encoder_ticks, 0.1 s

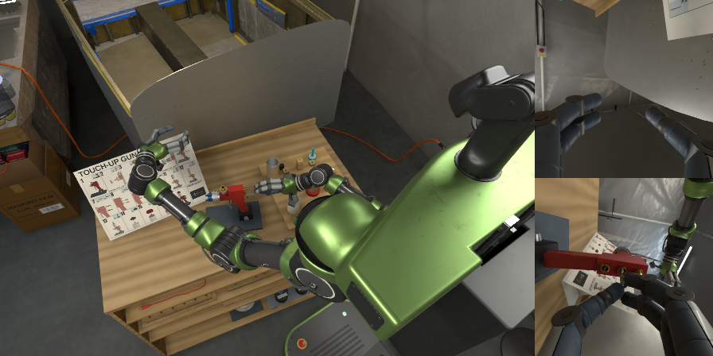R joints -19 2 97 34 -57 -62, 560 109 1053, 39 92 2, -24 9 97, 0, tips 0 -8 145, 12 9 147, -12 3 145. L joints 23 38 70 67 -53 -154, 792 285 1248, 42 -90 -11, 91 42 -4, 51, tips 0 34 145, 12 -33 146, -12 -34 146. Torso joints 736. Base. Camera -84 457 2066, 52 -32 -79, -53 -85 -1
1829,2069,3150,2429,1401,1338,0,0,-8,145,12,9,147,-12,3,145,2310,2483,2843,2816,1444,291,51,0,34,145,12,-33,146,-12,-34,146,736,0,0,2048

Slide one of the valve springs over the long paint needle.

1834,2075,3125,2471,1417,1295,0,0,-3,143,12,0,143,-12,3,144,2310,2483,2843,2816,1444,291,51,0,34,145,12,-34,146,-12,-33,146,736,0,0,2048
